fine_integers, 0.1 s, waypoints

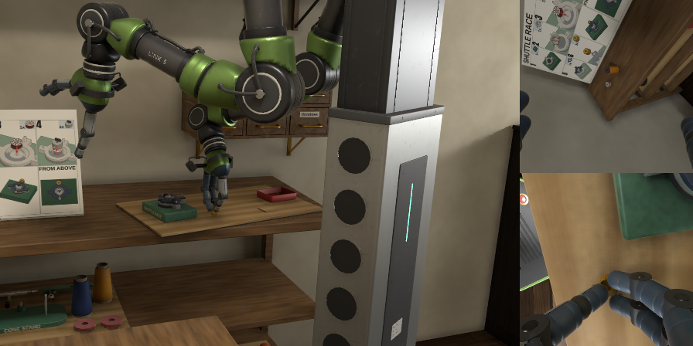R 423 -145 43, 0 0 -100, 94 -34 0, 0, tips 0 -7 144, 12 10 146, -12 9 146. L 451 300 310, 77 0 -64, -64 0 -77, 126, tips 0 75 145, 12 -74 147, -12 -74 147. Base. Camera -605 1053 512, 58 -78 -23, -80 -60 5
42300,-14477,4312,-25742,-17982,-26,0,0,-705,14434,1151,982,14632,-1152,929,14638,45088,30028,30984,-17030,17028,-7946,12610,0,7516,14544,1152,-7404,14655,-1152,-7404,14655,0,0,0

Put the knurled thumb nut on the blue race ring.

42689,-14397,5585,-22221,-22389,-284,0,0,290,13939,1152,81,14233,-1151,30,14230,45054,30053,30990,-17029,17027,-7949,12610,0,7519,14542,1151,-7410,14652,-1152,-7410,14652,5,17,3
